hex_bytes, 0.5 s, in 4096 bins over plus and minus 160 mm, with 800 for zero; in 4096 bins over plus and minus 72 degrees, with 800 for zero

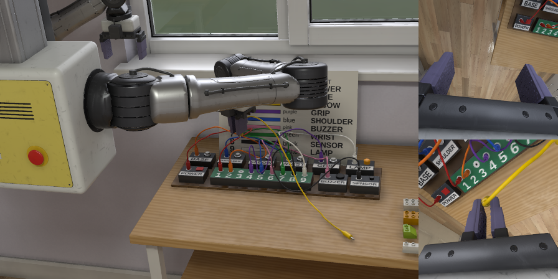R 9 778 1605, 3 100 3, 75 0 -66, 11. L -291 575 1723, 0 100 0, 96 0 -27, 94. Base. Camera 974, -4 45 89, 100 9 0

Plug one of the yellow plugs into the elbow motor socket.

C756DBAD68A4A7B588FFF800800800800800800000800800800
